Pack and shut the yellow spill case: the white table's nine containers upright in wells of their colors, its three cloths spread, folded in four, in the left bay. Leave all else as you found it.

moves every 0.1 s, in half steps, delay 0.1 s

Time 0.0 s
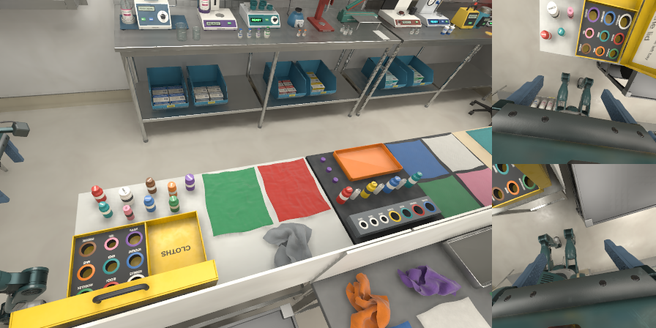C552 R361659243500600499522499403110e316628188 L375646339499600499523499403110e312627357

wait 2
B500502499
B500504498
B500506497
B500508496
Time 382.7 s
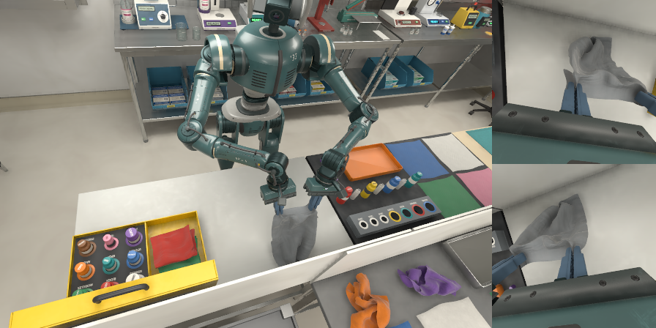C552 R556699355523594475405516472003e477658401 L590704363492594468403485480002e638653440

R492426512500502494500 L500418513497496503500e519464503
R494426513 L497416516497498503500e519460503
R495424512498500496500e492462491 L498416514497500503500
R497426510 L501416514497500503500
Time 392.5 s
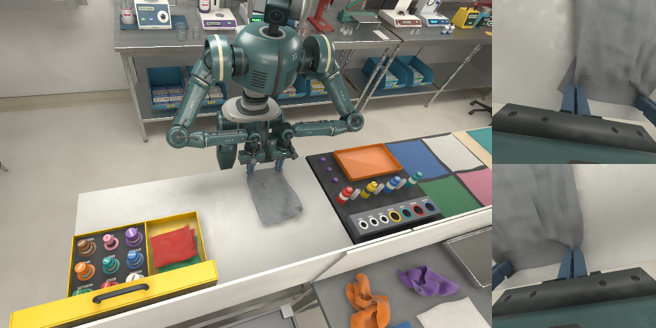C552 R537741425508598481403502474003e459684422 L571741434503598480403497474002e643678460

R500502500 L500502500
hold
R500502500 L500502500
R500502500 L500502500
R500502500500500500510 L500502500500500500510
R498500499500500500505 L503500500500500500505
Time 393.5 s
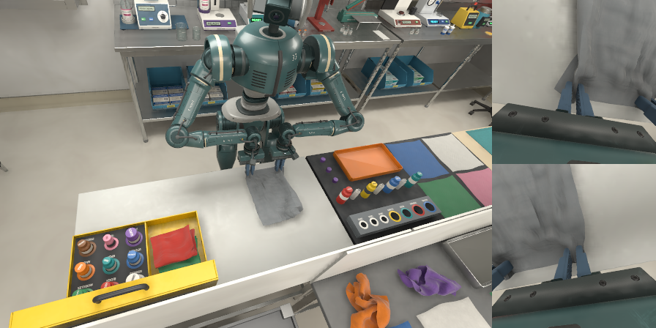C552 R536741425507598481403502474010e458684423 L572741434503598480403497474010e643678460

R496502499500500500504 L504502501500500500511
R494502498 L506502502
R494502498500500500505 L506502502500500500516
R496502499 L504502501
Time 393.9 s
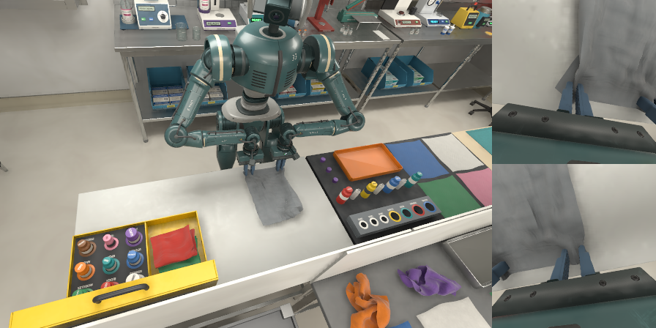C552 R535741424508598481403502474019e457683423 L573742434503598480403497474008e644678461

R496502499500500500505 L504502501500500500518
R494502498 L504500501
R494502498500500500505 L506500502502500501505
R496502499 L506502500
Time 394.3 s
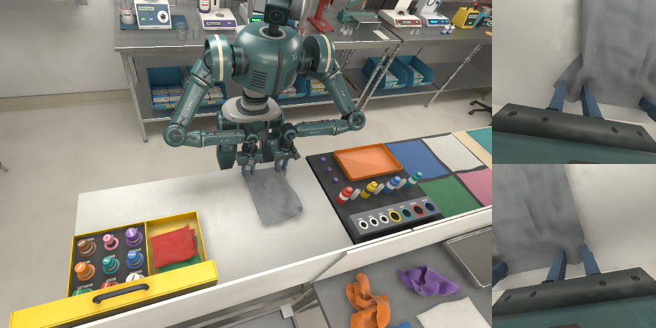C552 R534742424508598481403502474029e456683423 L574742434503598480403497474028e645678462

R496502499500500500504 L506502500500500500505
R496502499 L504502501
R494502498 L504502501
hold
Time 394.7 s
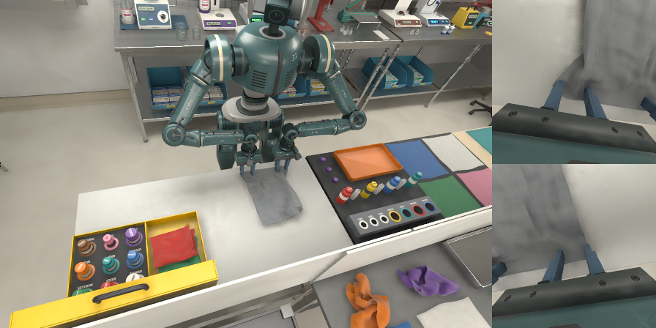C552 R533742424508598481403502474037e455682423 L575742434502598480404497474038e646677463

hold
R498482499503500500503 L502484501
R498462499 L503462500503500500503
R502450488504494501500 L505448488503504500500
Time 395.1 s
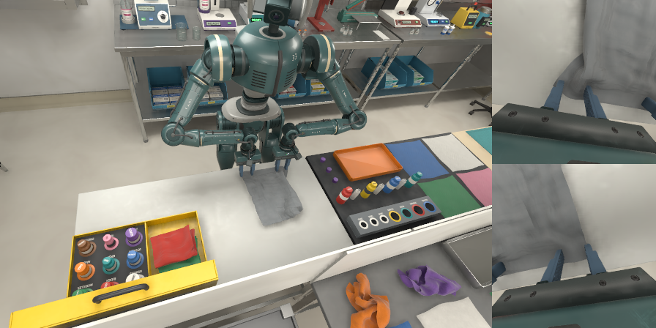C552 R533740424508598482403503474040e455682423 L576741435502598480403497474038e646677463

R504448480503488503500 L508446481504510498500
R504464480503478503500 L509462484504522498500
R502482486502470504500 L505480488504532498500
R501484483502466504500 L506486484504534498500e510468485
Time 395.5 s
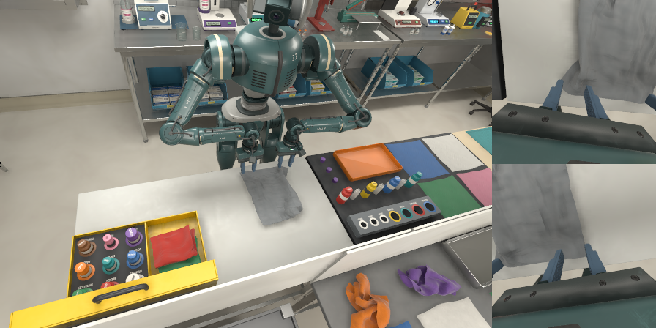C552 R533731421508599485406502465040e455677419 L577730432501598482402498482041e649672460

R504480477502464504500 L510482479505534497500
R505478473502464504500 L512478476505536497500
R504478474502464504500 L512478476504536498500
R502478473502466504500e502468479 L511478475503536497500
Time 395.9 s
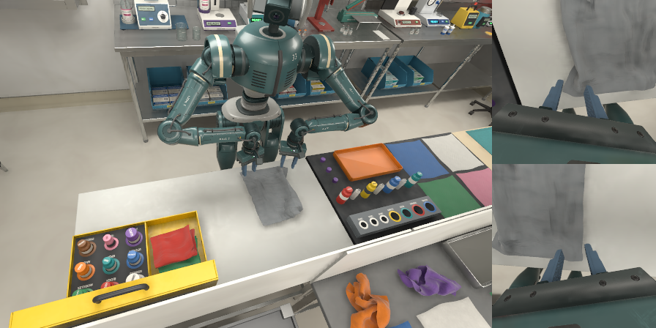C552 R534727416508599488419500442040e455672415 L579727428499599486400500509041e651665457

R502478473502466504500 L511478475504536495500
R504478474502464504500 L509478477505536497500
R504478474502464504500 L511478478504534498500
R504478474502464504500 L512478476504534498500
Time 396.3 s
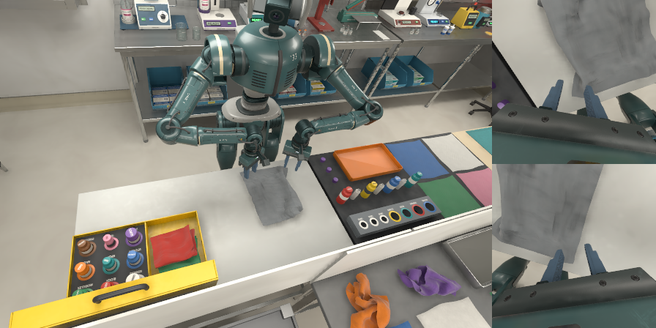C552 R534722410508599492437499423040e455666411 L581722422498599489406502535041e652659454

R504478474502466504500 L512478476504536498500
R504478474502466504500 L511478475504536495500
R503478471502464504500 L512478476504536495500
R502478473502464504500 L512478476504536498500
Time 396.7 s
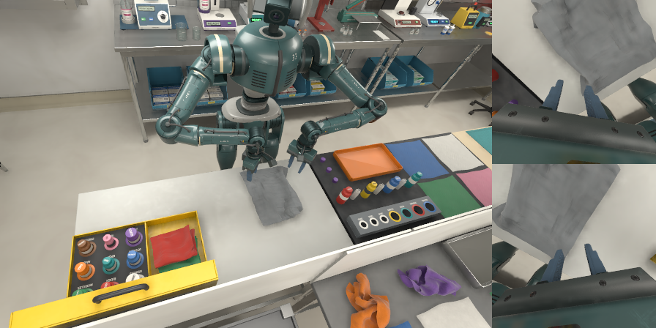C552 R535717405507600495459498409040e457661408 L584717417497600492419502558041e653654453

R502478473502464504500 L512478476504534498500
R504478474502464504500 L512478476504534498500e496476489
R504478474502466504500 L511478475504536495500e498472487
R502478473502466504500 L511478475504536495500
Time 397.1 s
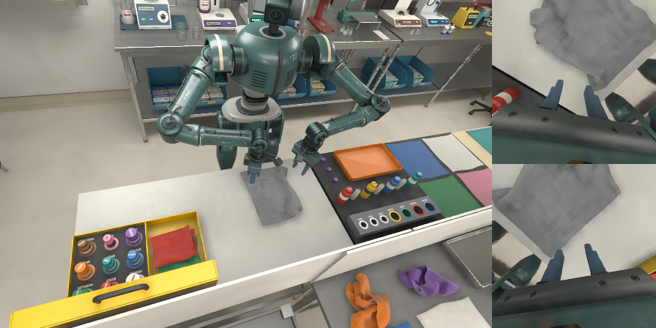C552 R536712399505600498485498401040e459657405 L586712412497600496437502578041e653649451

R502478473502464504500 L511478478504536498500
R502478473502464504500 L512478476504536498500
R504478474502466504500 L512478476503534497500
R501484480500474503500 L508484481503526497500
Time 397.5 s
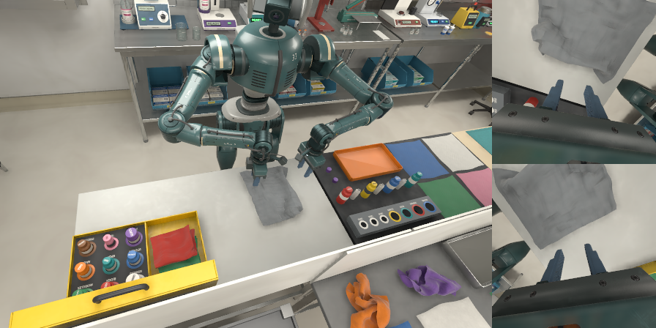C552 R536707393502600500512500401040e461653403 L589707407499600499460501592041e652644448

R500490487500482503500 L506490490503516500500
R501494493 L504494495501508498500
hold
L500500500500500500500
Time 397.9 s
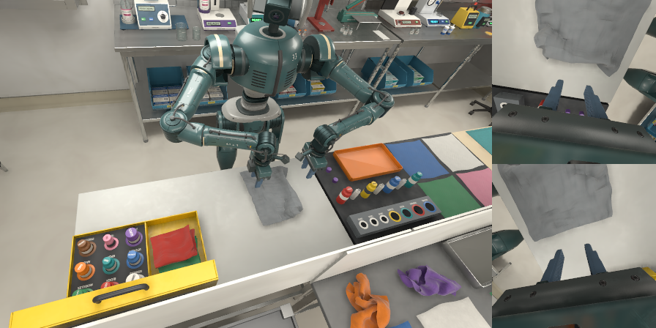C552 R537704390500600501526501403040e463651402 L590704404500600500474500596041e651643447

hold
R500502500500500500520 L500502497500500500540
R505510491 L501510490500500500540
R513520482 L504518480500500500540
R520532473 L507528467500500500537
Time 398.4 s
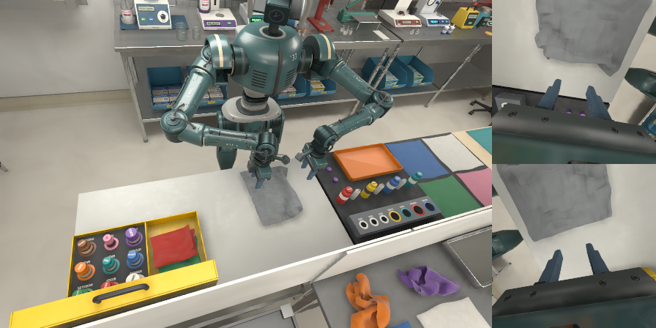C552 R537705389500600500526500403046e463652402 L590704403500600500474500597049e650643447

R525540464 L509534455
R528544461 L510538451
R529544459 L507538451
R529544459 L509538452499500502500
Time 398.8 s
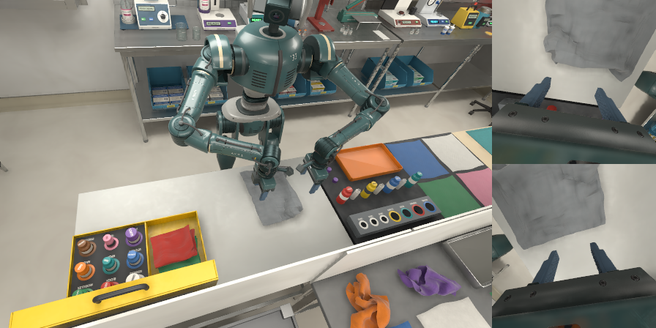C552 R542713381500600501526501403060e470655401 L592712394500600500474500597089e646646444

R529544459 L509538452
R528544461e544510498 L510536451
R527542462e544508498 L509534452
R522532468 L507528464
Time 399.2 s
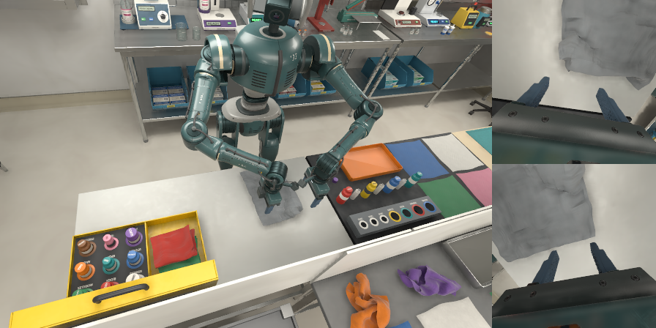C552 R548723373500600501526501403060e480658400 L594720384500600500474500597090e640650441

R514522480 L504518477
R505510491 L502508488
hold
hold
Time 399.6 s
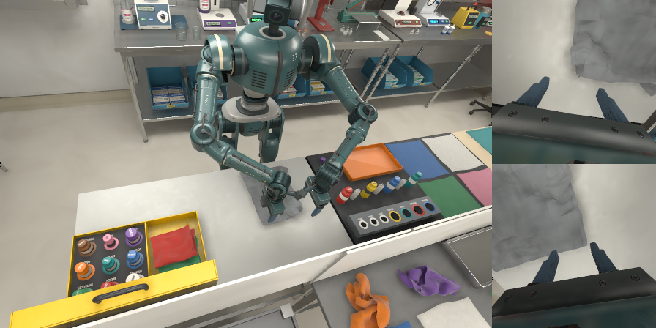C552 R552728368500600500526500403060e486660400 L596725378500600500474500596090e636652439

hold
R504498517498500499493 L499504502500500500493e500496500
R507496538 L497506503e498496499
R508494562 L496510505500500500493
R508492577500500500493 L498514506500500500493
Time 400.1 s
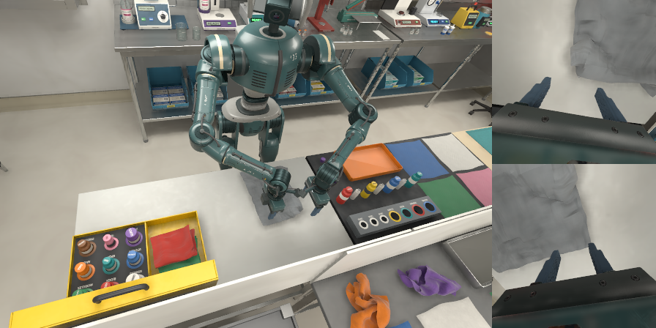C552 R552728372500600500526499403053e484660401 L596725378500600500474500597083e636652439

R510492584 L498516509
R511492586500500500493 L498514509500500500493
R511492586 L498514506
R511492583502500501493 L499514504500500500493
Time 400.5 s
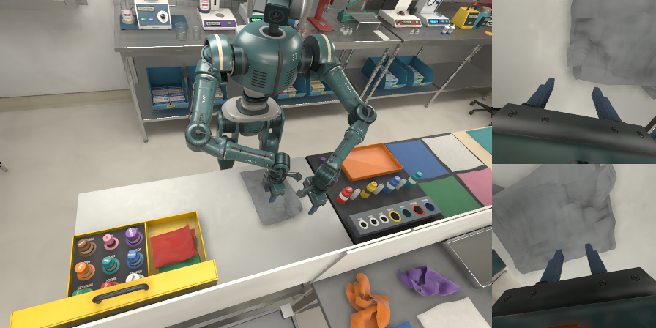C552 R555726389501600499526499403039e481662402 L595728380500600500474500597069e636654439

R518496584 L497516503
R524498583500498500493 L497518503500500500493
R533502578e539512504 L497518503
R542508575500500500493 L499516502500500500493
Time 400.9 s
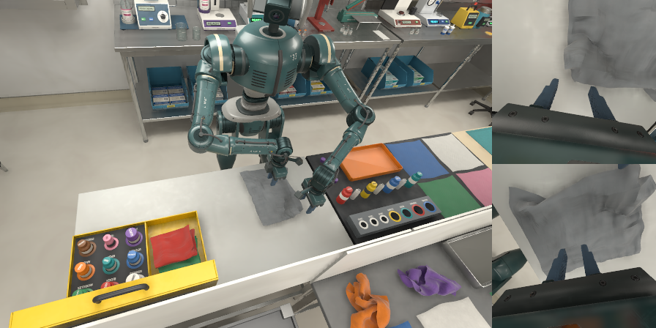C552 R558725408500600499526499404025e484665403 L594732381500600500474500597055e636655440

R551512570 L500516500
R555516565500500500493 L500516500500500500493
R556516561 L499516502
R555520559500500500496 L499516502500500500493
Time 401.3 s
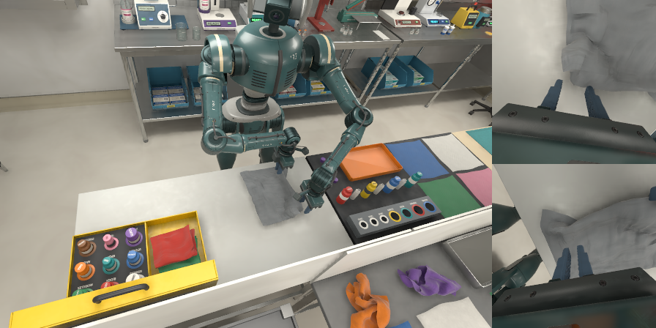C552 R569727423500600499526499404012e496669405 L594735381500600500474500597041e634657440

R545536549 L499516502
R533554536501500498497 L499516502500500500493
R517552520 L499512502
R508538506 L500508500500500500493
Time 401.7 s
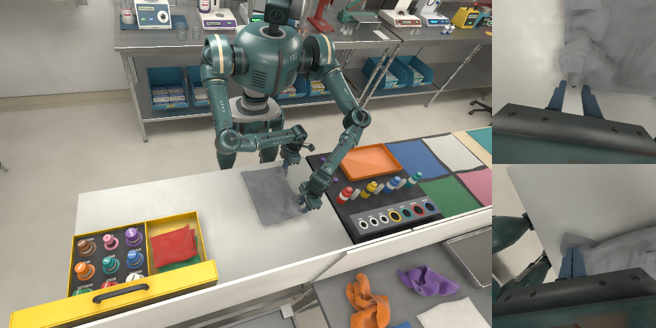C552 R578733433500600499526499404001e507675411 L594738381500600500474500597030e633659440

R502520501500500500500
L498502499500500500493
R500500500
L499500502500502500495
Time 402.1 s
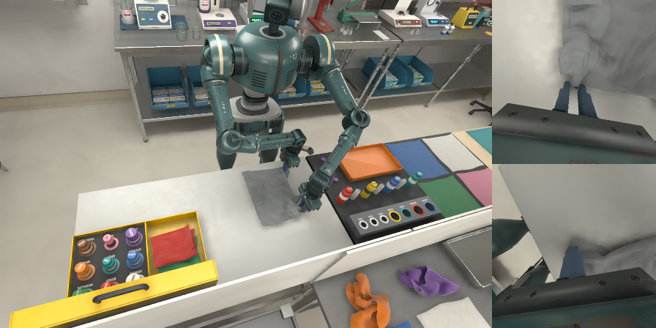C552 R579741434500600500526499404000e508677413 L594740381500600500474500597013e633660440

hold
L500500500500500500497
hold
R498502499
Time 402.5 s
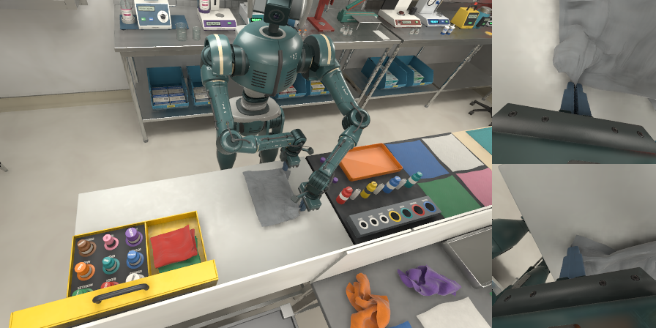C552 R579741434500600500526499404000e508677413 L594740381500600500475500597003e633660440

R498504499 L500502500
R500504500 L500504500500500500497
R500504500 L500504500
R502504501 L500504500
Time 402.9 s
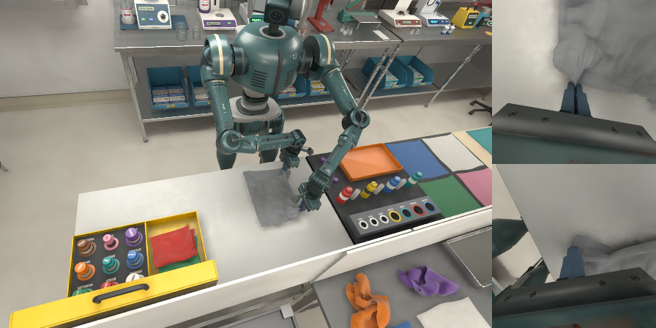C552 R579741434500600499526499404000e508677413 L594740381500600500474500597003e633660440

R500506500 L500504500500500500504
L500504500
R500504500
R500504500 L500504500
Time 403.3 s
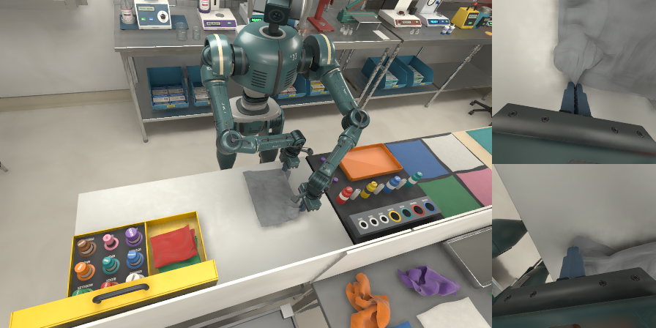C552 R579742434500600499526499404000e508677413 L594740381500600500474500597003e633660440

R500504500
R500504500
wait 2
R502504501 L504504498
R502504504 L511504493
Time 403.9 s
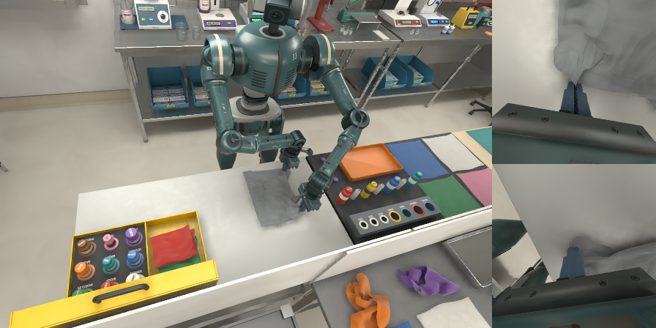C552 R579742434500600499526499404000e508677414 L594741381500600500475500597003e633660440

R505504507 L518504489
R504504508 L519504487
R504504508 L519504487
R505504510 L519504487
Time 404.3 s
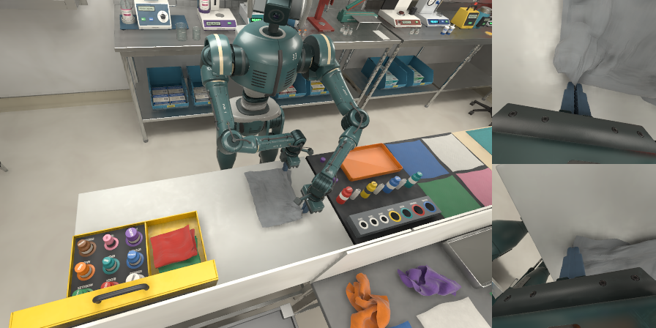C552 R580742435500600499526499403000e509678414 L597741379500600500475500597003e632660440

R505504510 L522504487
R504504511 L522504487
R504504511 L521504484
R504504511 L521502484
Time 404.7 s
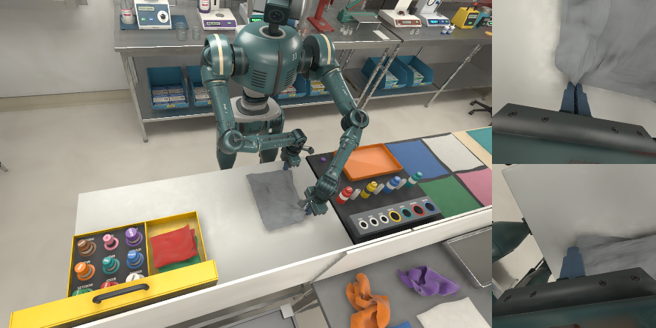C552 R581742437500600499526499403000e510678415 L600741377500600501475499597003e632660440

R505504510 L521502484
R505502507 L520504486
R506502508 L519504487
R506502508 L520504488
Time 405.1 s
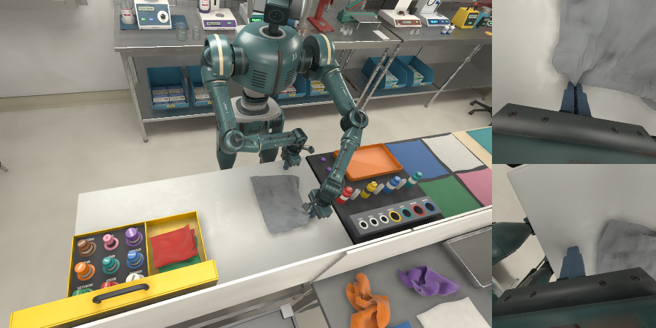C552 R582743438500600499526499404000e511678416 L604741374500600500475500597003e631660439

R505502507 L515504492
L508504496500500500500
hold
hold
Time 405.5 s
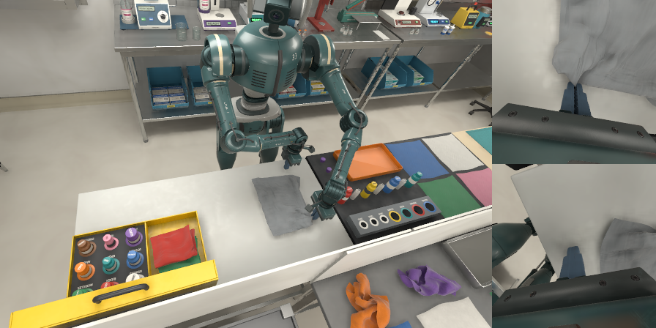C552 R582743439500600499526499404000e512679416 L606741373500600500475500597003e630660439

R500494503500500500540 L503492503
R502482501500500500540 L503476503501498498500
R501468498500500500540 L502458504
R501460496502500501534 L499444510
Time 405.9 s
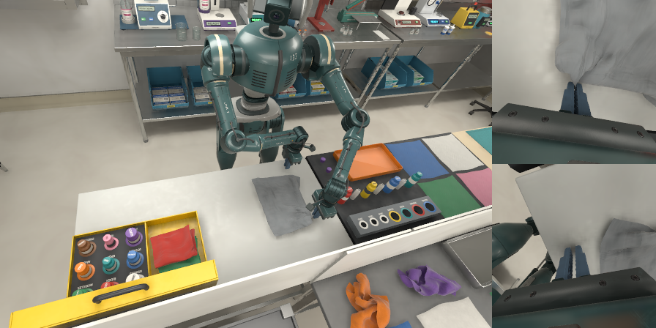C552 R583741440500600499526499404008e512678416 L607739373500600500474500597003e632659439

R504458493 L500440513
R508460488 L500440516
R510462482 L500440516500500500500
R510462482 L498442514e526466506
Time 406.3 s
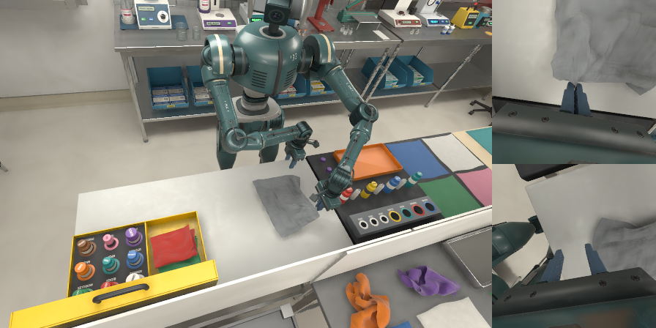C552 R584731438500600500526500403042e513675414 L606724376500600500474500597003e638653441

R511462481 L498442514
R510464482 L498444514
R507472485 L499456510
R505482491 L501470508
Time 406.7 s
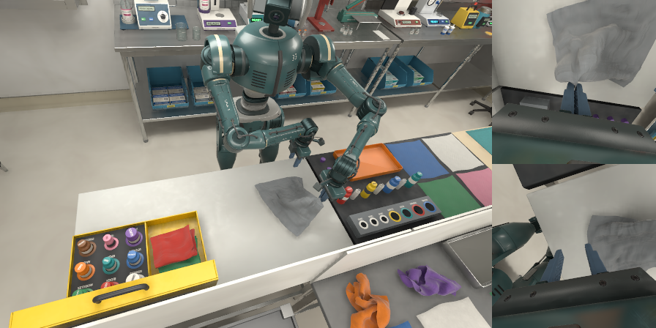C552 R586724434500600500526500403042e514671411 L606713379500600500474500597003e644647442

R504492495
L500496500
hold
hold
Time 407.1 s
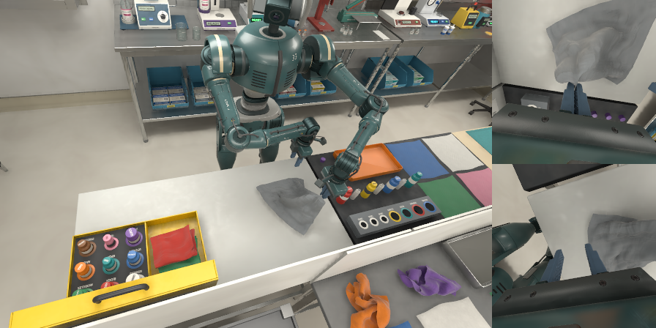C552 R586722433500600500526500403042e515670411 L606709380500600500474500597003e645645443

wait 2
L499498502499500504500
L497492503497500513500
L497488503493500520500
L496484505494500526500
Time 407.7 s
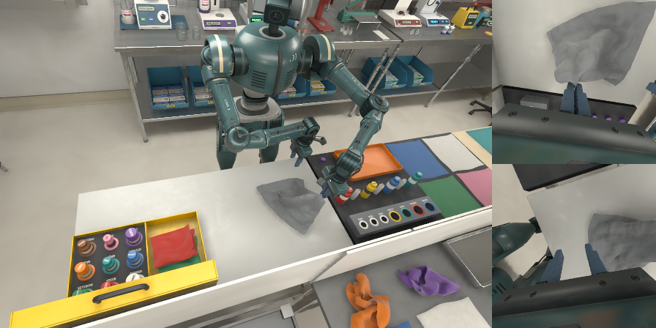C552 R586722433500600500526500403042e515670411 L606708380494600498474500597003e646645444

L495482506494500529500
L495482506494500529500
L495482506492500528500
L495480506492500528500
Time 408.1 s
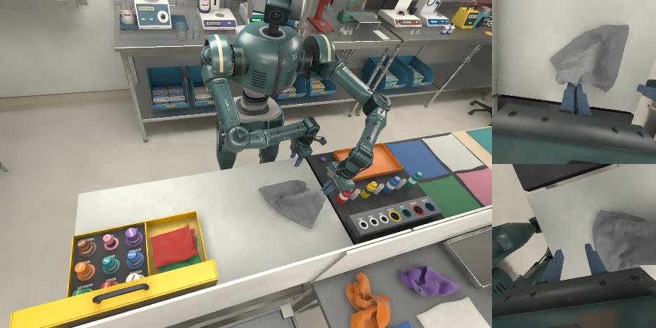C552 R586722433500600500526500403042e515670411 L605704381474596493474500597003e653647450

L496480505493500530500
L496480505493500530500
L495480506494500529500
L495480506494500526500e516506527
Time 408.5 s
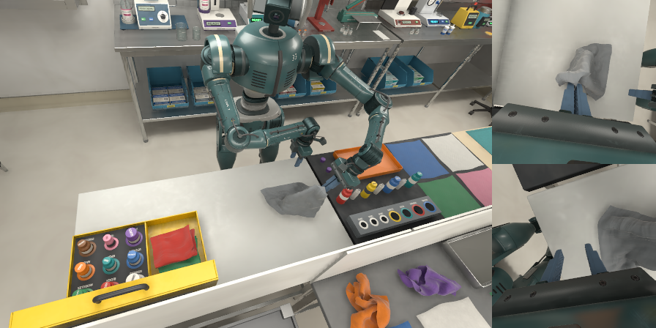C552 R586722433500600500526500403042e515670411 L604700382454588487474500597003e658650457

L497484503495500522500
L499488502496500515500
hold
L499498502500500503500
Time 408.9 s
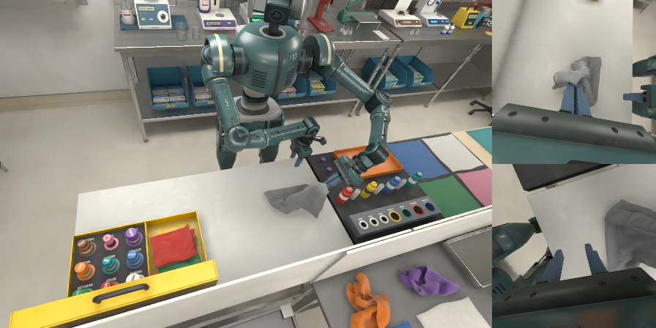C552 R586722433500600500526500403042e515670411 L604697383442580484474500597003e660652462

hold
hold
hold
hold
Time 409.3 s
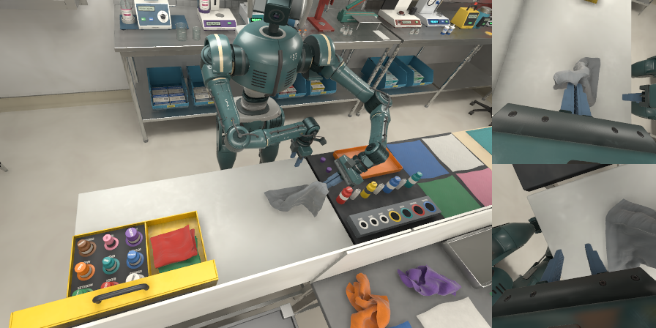C552 R586722433500600500526500403042e515670411 L604697383442580484474500597003e660652462

hold
hold
hold
hold
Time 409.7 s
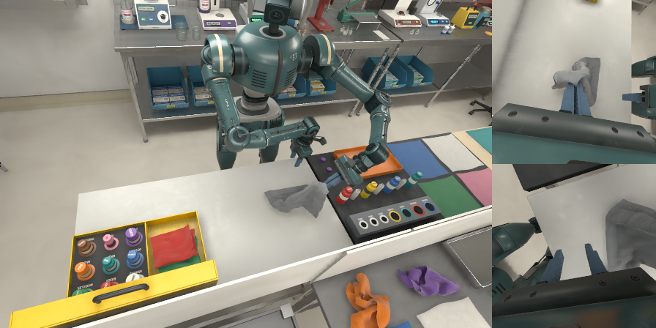C552 R586722433500600500526500403042e515670411 L604697383442580484474500597003e660652462

hold
hold
hold
hold
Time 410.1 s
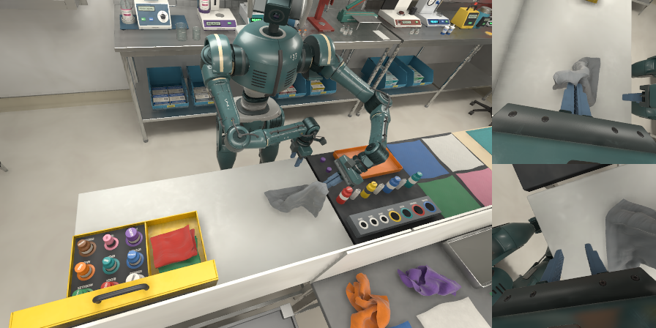C552 R586722433500600500526500403042e515670411 L604697383442580484474500597003e660652462

hold
hold
hold
hold
hold
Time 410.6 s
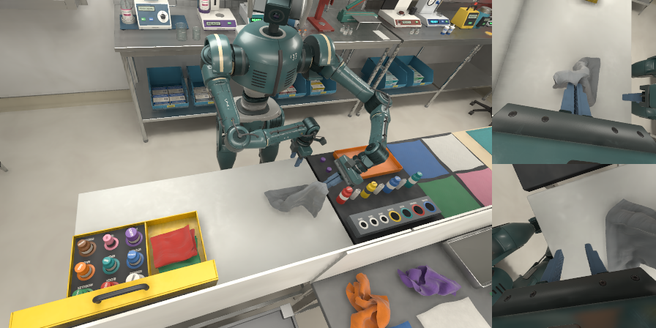C552 R586722433500600500526500403042e515670411 L604697383442580484474500597003e660652462

hold
hold
hold
hold
hold
